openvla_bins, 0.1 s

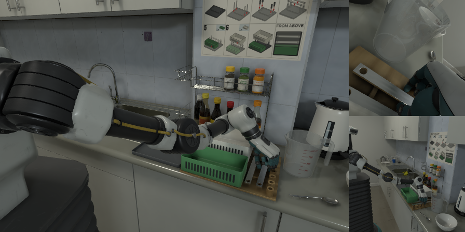R 343 195 831, 1 92 38, 87 18 -46, 12, tips 15 28 124, 15 66 125, 6 43 74, -10 40 66, -21 39 60. Base. Camera 1376, -1 -92 -38

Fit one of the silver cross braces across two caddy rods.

128 128 128 128 128 128 18 128 130 128 128 127 128 128 128 128 128 128 128 128 128 128 128 128 128
